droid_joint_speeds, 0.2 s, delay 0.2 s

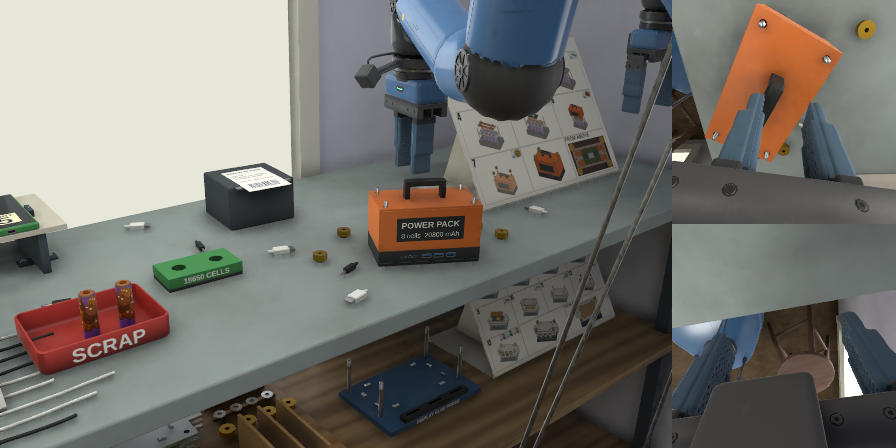R joints 40 2 113 0 -115 -40, 351 -443 188, 0 0 -100, 0 -100 0, 94. L joints -28 8 96 0 -105 -75, 439 28 142, 0 0 -100, 98 -22 0, 34. Torso joints 830. Base. Camera -272 706 417, 75 -56 -36, -60 -80 0

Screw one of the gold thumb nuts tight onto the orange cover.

[0.00, 0.00, 0.00, 0.00, 0.00, 0.00, 0.00, 0.23, 0.26, -0.35, -0.01, 0.08, 1.65, 0.63, 0.000, 0.000, 0.000, 0.00]
